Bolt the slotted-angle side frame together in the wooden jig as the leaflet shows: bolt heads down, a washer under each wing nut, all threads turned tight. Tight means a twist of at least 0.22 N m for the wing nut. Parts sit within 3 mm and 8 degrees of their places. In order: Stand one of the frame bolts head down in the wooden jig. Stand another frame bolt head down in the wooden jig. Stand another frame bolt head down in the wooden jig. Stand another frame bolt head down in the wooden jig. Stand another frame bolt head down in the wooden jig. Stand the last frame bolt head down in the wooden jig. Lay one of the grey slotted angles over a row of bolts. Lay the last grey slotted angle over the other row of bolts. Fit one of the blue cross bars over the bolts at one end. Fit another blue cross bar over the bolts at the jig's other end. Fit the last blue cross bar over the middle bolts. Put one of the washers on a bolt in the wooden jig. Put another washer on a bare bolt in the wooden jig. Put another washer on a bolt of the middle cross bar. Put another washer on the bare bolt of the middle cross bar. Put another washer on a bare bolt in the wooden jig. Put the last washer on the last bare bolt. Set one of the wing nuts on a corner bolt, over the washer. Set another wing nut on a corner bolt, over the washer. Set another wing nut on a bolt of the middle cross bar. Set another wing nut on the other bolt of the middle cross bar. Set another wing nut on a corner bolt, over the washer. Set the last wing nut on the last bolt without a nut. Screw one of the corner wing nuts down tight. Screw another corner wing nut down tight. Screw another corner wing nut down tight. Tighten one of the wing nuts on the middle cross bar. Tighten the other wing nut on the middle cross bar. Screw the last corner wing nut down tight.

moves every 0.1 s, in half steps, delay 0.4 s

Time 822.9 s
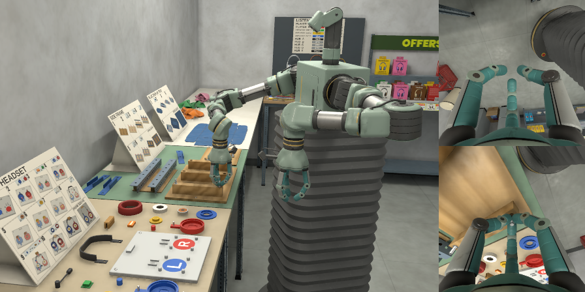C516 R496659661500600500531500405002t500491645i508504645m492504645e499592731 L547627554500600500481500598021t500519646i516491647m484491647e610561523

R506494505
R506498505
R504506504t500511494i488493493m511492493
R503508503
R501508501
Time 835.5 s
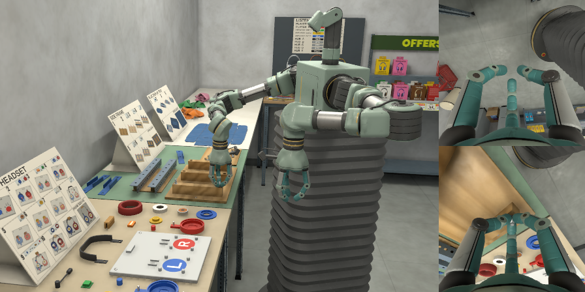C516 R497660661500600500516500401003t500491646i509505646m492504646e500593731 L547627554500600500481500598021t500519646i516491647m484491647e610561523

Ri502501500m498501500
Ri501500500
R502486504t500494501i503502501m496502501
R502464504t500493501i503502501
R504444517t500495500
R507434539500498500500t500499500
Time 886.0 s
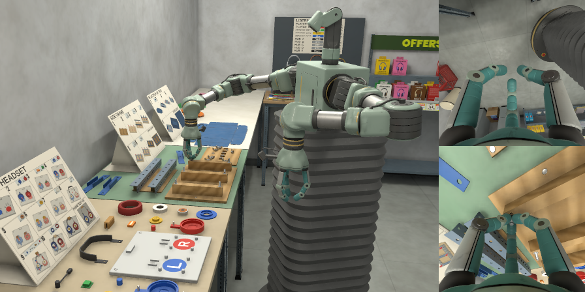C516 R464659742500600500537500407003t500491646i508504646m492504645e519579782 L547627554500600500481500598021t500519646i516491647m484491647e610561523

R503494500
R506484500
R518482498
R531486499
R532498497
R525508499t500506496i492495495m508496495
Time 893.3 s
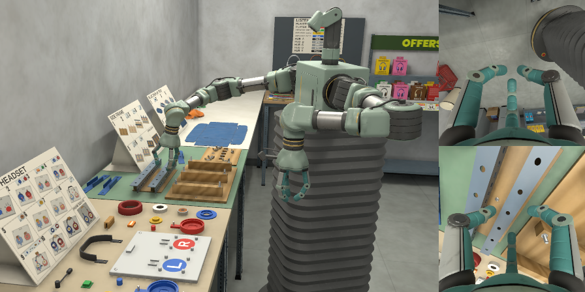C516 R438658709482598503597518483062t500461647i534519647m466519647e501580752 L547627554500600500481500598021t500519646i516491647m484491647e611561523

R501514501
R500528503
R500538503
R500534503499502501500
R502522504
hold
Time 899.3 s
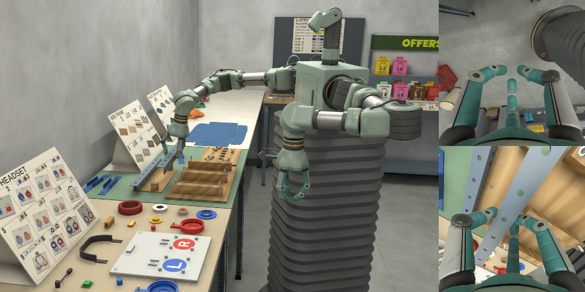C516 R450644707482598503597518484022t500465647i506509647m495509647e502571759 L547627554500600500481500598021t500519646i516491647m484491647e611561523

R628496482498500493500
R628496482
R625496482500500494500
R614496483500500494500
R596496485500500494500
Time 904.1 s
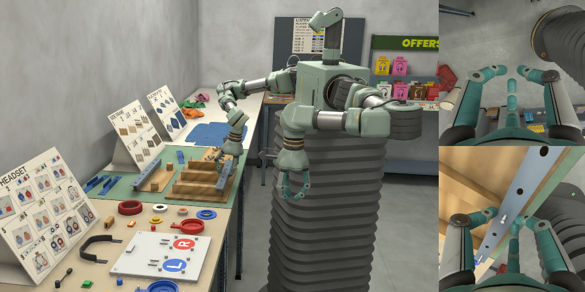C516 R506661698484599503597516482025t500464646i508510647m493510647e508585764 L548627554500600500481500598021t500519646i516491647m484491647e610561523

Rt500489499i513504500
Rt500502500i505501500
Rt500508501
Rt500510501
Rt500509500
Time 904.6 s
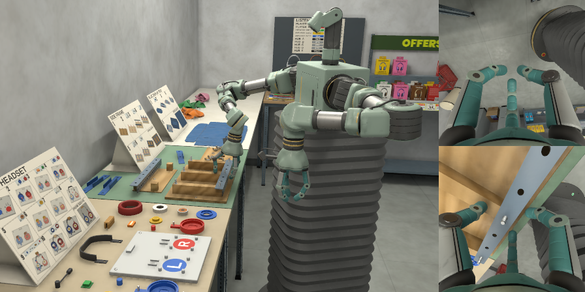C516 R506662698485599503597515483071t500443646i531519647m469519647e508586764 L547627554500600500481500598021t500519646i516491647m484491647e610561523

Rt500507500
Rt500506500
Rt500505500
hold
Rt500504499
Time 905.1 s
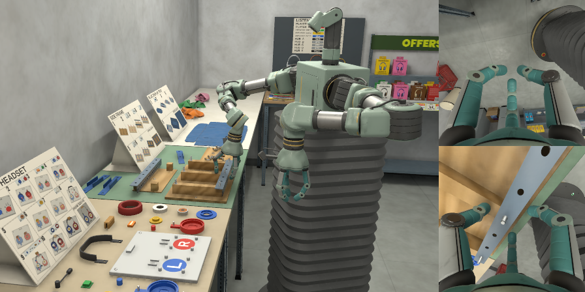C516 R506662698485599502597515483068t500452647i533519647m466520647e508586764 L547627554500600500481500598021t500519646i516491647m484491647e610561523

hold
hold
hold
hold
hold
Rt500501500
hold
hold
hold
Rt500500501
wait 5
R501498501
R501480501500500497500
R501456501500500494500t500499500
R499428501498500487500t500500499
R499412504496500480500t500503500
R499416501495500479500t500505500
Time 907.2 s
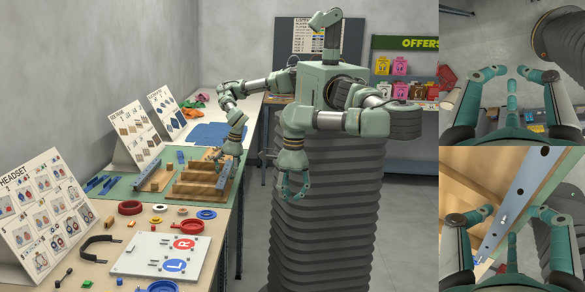C516 R506662698485599503597516483066t500456647i533519647m466520647e508586764 L547627554500600500481500598021t500519646i516491647m484491647e610561523

R500432503496500480500t500505500
R501460501
hold
hold
hold
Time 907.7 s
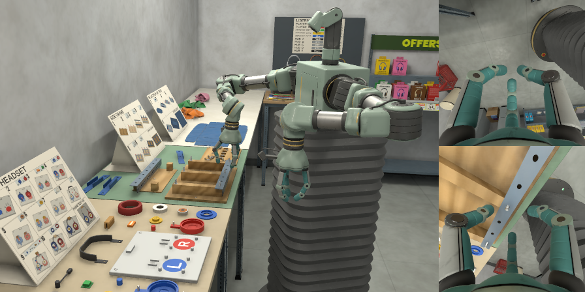C516 R506648698495600501598505483064t500458647i533519647m466520647e507577766 L547627554500600500481500598021t500519646i516491647m484491647e610561523

hold
B502500506
B505500518
B509501531
B513501542
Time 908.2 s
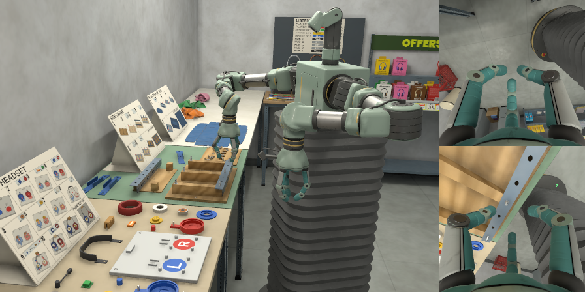C516 R506643698500600500598500483062t500461647i533519647m466520647e507574767 L547627554500600500481500598021t500519646i516491647m484491647e610561523

B516502552
B518502561
B520502569
B522503574
B523503577
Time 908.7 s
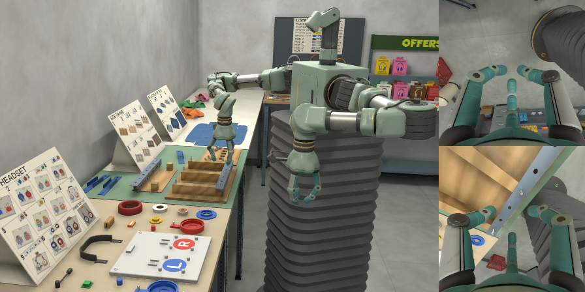C516 R500643686500600500600500493062t500461647i533519647m466520647e496574758 L555626548500600500471500596021t500519646i516491647m484491647e619561523

B523503577
B522503576
B521503572
B520502566
B517502558
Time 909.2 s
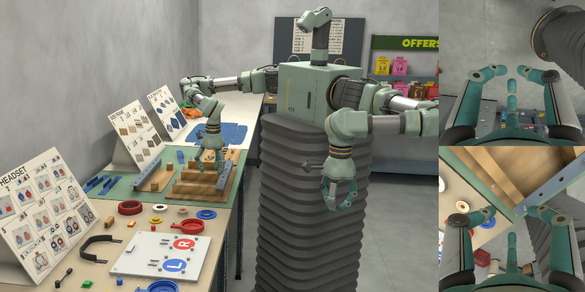C516 R489643653500600500598500520062t500461647i533519647m466520647e467574723 L579627534500600500447500585021t500519646i516491647m484491647e646561528

B514501549
B511501539
B508501527
B504500513
hold
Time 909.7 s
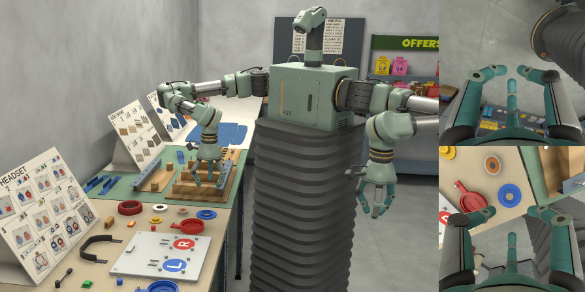C516 R486643621500600500590500543062t500461647i533519647m466520647e448574681 L603627528500600500428500569021t500519646i516491647m484491647e671561539

hold
hold
hold
hold
R487500520500504500500
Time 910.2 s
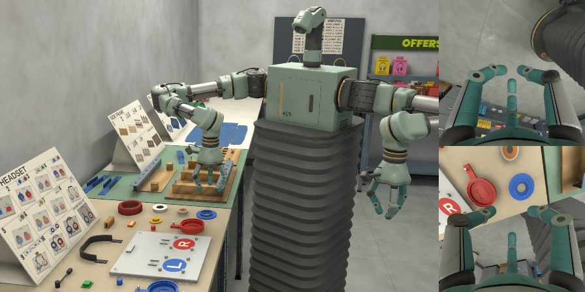C516 R487643613500600500587500549062t500461647i533519647m466520647e444574667 L610627528500600500423500564021t500519646i516491647m484491647e678561544

R472500545500508503500
R448504580500514506500
R432506603500520506500
R420508622500524506500
R416506629500524506500
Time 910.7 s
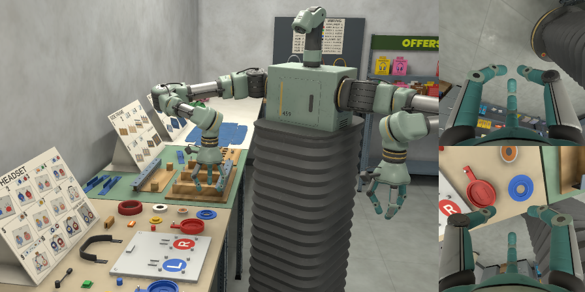C516 R486643614500600500588500548062t500461647i533519647m466520647e443574668 L610627527500600500423500564021t500519646i516491647m484491647e678561544

R414508632500524508500
R412506631500524508500
R412508631500526508500
R412508631499526507500
R414508632499526507500
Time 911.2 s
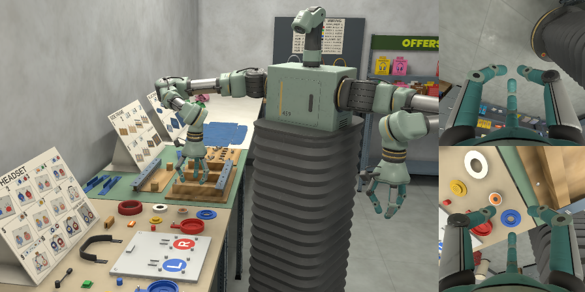C516 R470645638495600501594504533062t500461647i533519647m466520647e444572697 L610626528500600500423500564021t500519646i516491647m484491647e678561544

R414508632499524507500
R413514630499524510500
R415520628499524510500e561480572 Le497498497
R415528628498524509500e552488559
R416534627498524509500e543494545
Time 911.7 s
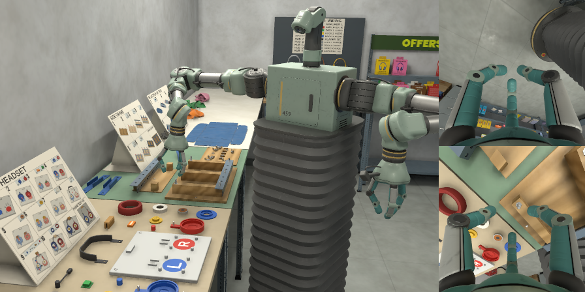C516 R449647668490600501599509514062t500461647i533519647m466520647e457566731 L610626528500600500423500564021t500519646i516491647m484491647e678561544

R422536621498524509500
R428536611499522507500
R443528589497518506500
R459518563499512504500
R479508535
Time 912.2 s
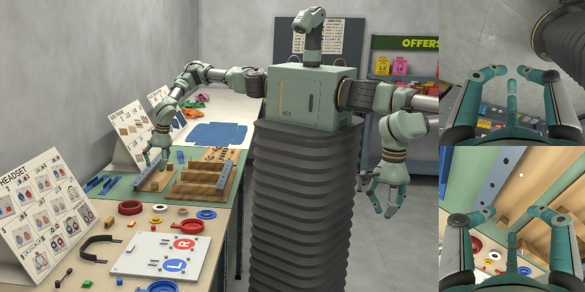C516 R430653696485599502599516495062t500461647i533519647m466520647e470561747 L610626528500600500423500564021t500519646i516491647m484491647e678561544

R492502514500502503500
hold
hold
hold
hold
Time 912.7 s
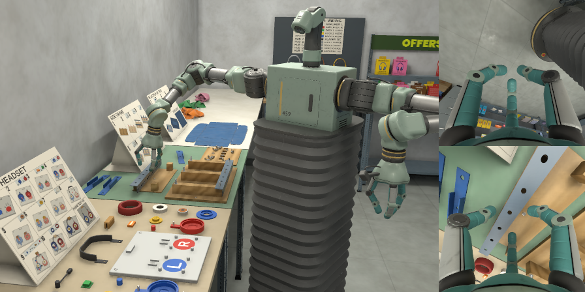C516 R419659712482598503597518485062t500461647i533519647m466520647e472561749 L609626528500600500423500564021t500519646i516491647m484491647e678561543

hold
R503496500
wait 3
R500512500
R500526500
R500536500
R500534500
R501522501
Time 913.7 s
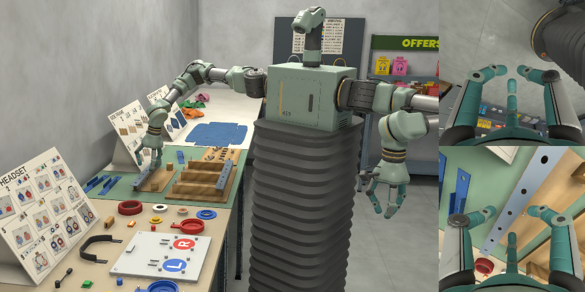C516 R419659712481598503597519485062t500461647i533519647m466520647e473561750 L609626528500600500423500564021t500519646i516491647m484491647e678561544

hold
R503500503
R501498501t500504500i496497500m504497500
Rt500505500i495497500
Rt500505500m504497500
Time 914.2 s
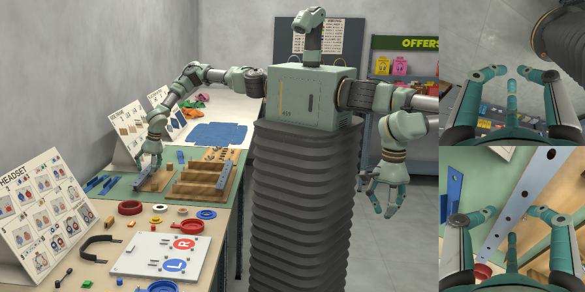C516 R418665712481598503597519484062t500461647i533519647m466520647e469562747 L609626528500600500423500564021t500519646i516491647m484491647e678561544

Rt500505500i495497500m505497500
Rt500505500i495497500m505497500
Rt500505500i495497500m505497500
Rt500501500i495497500m505497500
Ri494496499m505496499
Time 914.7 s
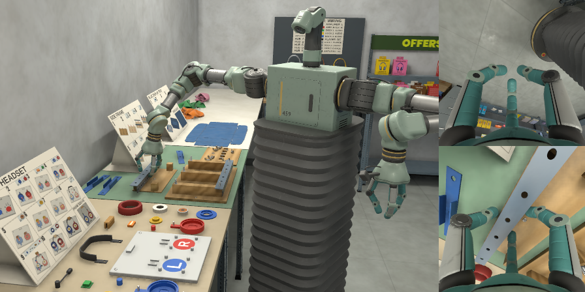C516 R418666712481598503597519484053t500465647i530517647m470517647e469562746 L610626528500600500423500564021t500519646i516491647m484491647e678561544

Ri494496499m505496499
Ri494495499m505496499
Rt500501499i495496499m505496499
Ri495496499
Ri495496499m505496499
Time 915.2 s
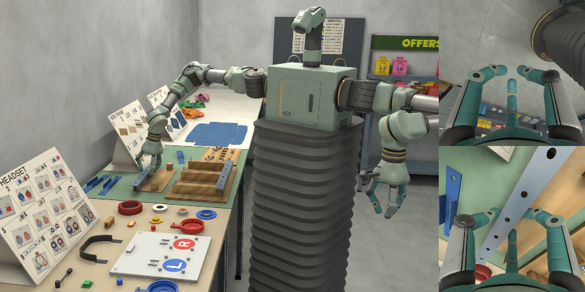C516 R419666712481598503597519485045t500468647i525515648m475515647e469562746 L610626528500600500423500564021t500519646i516491647m484491647e678561544

Rt500501500i495496500m504497500
Rm504496500
Ri494495499m505496500
Ri493494498m505496499
Rm506495499
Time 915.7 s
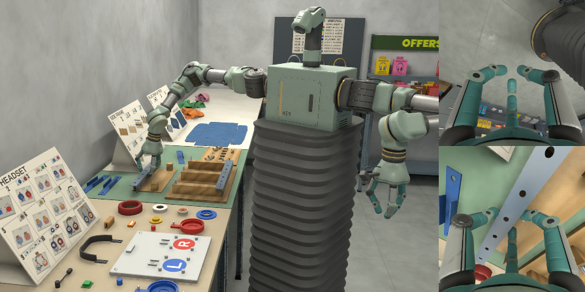C516 R418666712481598503597519484039t500466647i519513647m480513647e469562746 L610626528500600500423500564021t500519646i516491647m484491647e678561544

Ri494494499m506495499
Ri494494499m506495499
Ri494494498m507494498
Ri492493498m507494498
Rm507493498
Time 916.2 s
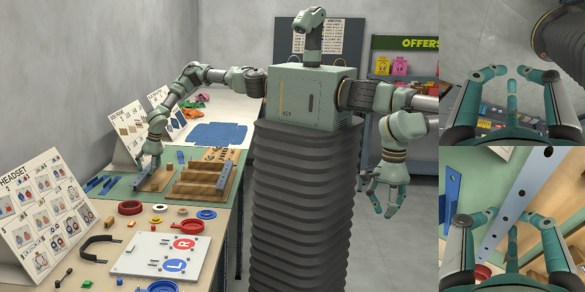C516 R419666712481598503597519484034t500465647i516512648m483512648e469562746 L610626528500600500423500564021t500519646i516491647m484491647e678561543

Ri493493498m507493498
Ri492492498m507493498
Ri492492497m507493498
Rm508492498
Rt500504499i495493496m505494497
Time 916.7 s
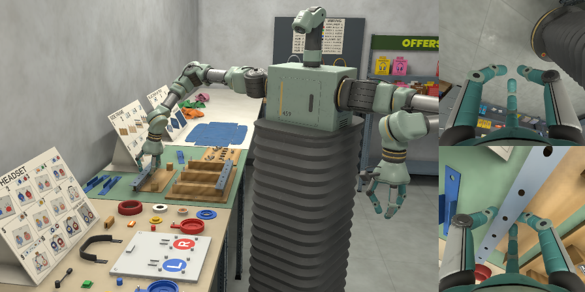C516 R419666712482598503597519484030t500464648i512511649m487511649e469562746 L610626528500600500423500564021t500519646i516491647m484491647e678561543

R496498502501500501500t500509497i488489492m510490493
Rt500515495i482485488m516486488
Rt500519494i479483485m520484485
Rt500518494
hold
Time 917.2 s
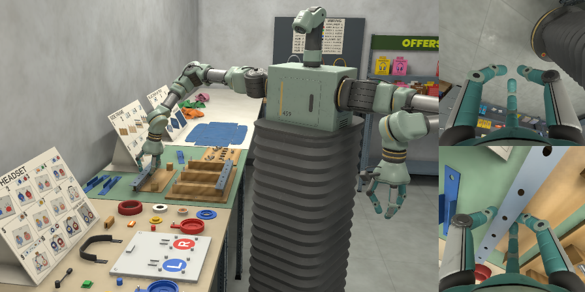C516 R419666712482598503597519484027t500464648i509510649m490510649e469562746 L610627528500600500423500564021t500519646i516491647m484491647e678561543

R501490501
R504484501
R504484501
hold
hold
hold
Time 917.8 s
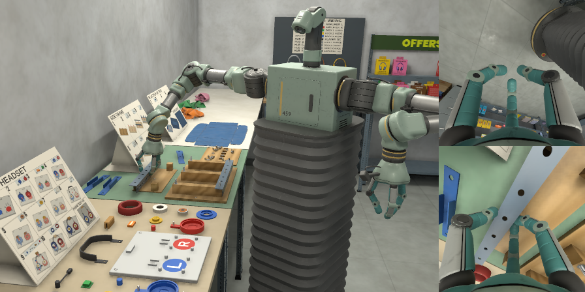C516 R419666712482598504597518485022t500465647i505509647m494509647e469562746 L610626528500600500423500564021t500519646i516491647m484491647e678561543

R501474499
R501456499
R503438500e525492523
R501432501
R501426501
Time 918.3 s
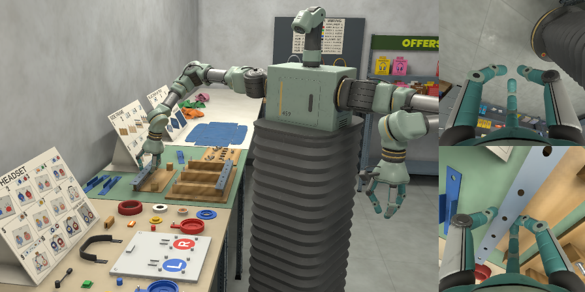C516 R420664712481598504597519485022t500465647i505509647m494509647e470562747 L609626528500600500423500564021t500519646i516491647m484491647e678561544

R504428501
R506432500500496500500
R507438498501490499500
R510454498503482497500
R515472498504472496500
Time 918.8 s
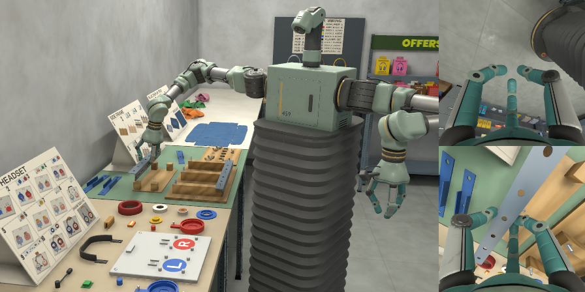C516 R419651712481598503597519485021t500465647i505508647m494508647e475560752 L609626528500600500423500564021t500519646i516491647m484491647e678561544

R521488498507460495500
R525494496508448494500e504498504
R528496496508440494500 Le499500499
R531496496508436491500e503490500
R532498497508432491500e501484499
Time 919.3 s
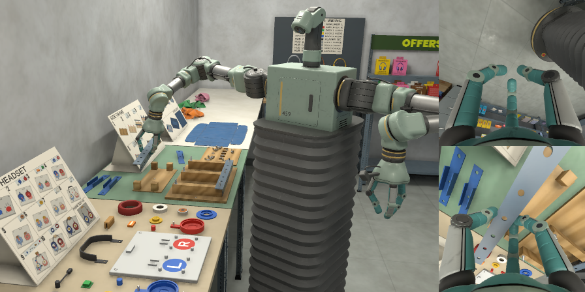C516 R421642711483598503598517497021t500464647i505508647m493508647e479557754 L609626528500600500423500564021t500519646i516491647m484491647e678561544

R532496497508432491500e503486500
R532494494507432493500
R532498494505432494500
R531498496504432493500
R531496496504432493500
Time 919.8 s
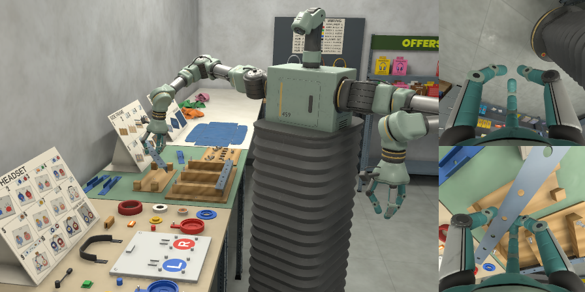C516 R427642711487599502589510544021t500464647i505508647m493508647e480555755 L609627528500600500423500564021t500519646i516491647m484491647e678562544

R532496497504432493500
R532496497504430493500
R532496494502430491500e501494501
R532496494501430493500
R532496494501432493500
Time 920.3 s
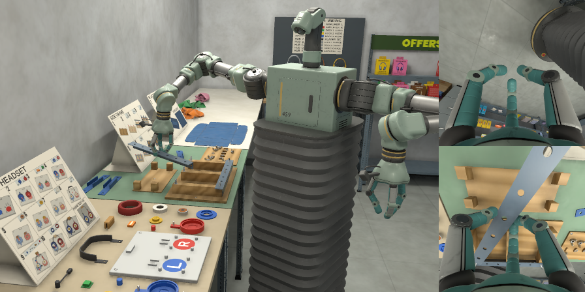C516 R434642709492600501554503584021t500464647i505508647m493508647e481552755 L609626528500600500423500564021t500519646i516491647m484491647e678562544

R532498497500432494500
R531496496500432494500m517486487
R531496496498432493500
R531496496498432493500
R532496497497430494500e504492501
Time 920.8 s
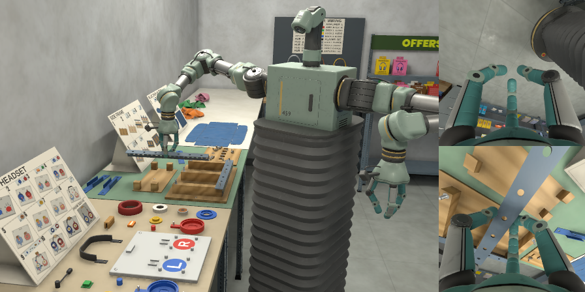C516 R441643708498600501503500600021t500464647i505508647m493508647e481549755 L609626528500600500423500564021t500519646i516491647m484491647e678561543

R534496496497430494500
R531496496497430494500
R531498496495432493500
R531498496494432495500
R527496497494432495500
